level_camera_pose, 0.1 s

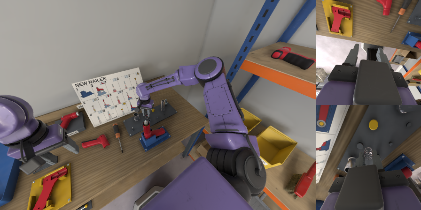R -77 569 465, 0 100 0, 98 0 -22, 26. L -315 370 127, -2 100 1, 85 1 52, 56. Base. Head -34 46. Camera 621, 0 72 69, 100 0 0
R481642366500600500598500478026 L421592282498600501585501552056 B500500500 E500500

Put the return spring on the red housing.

R481633365500600500600500490021
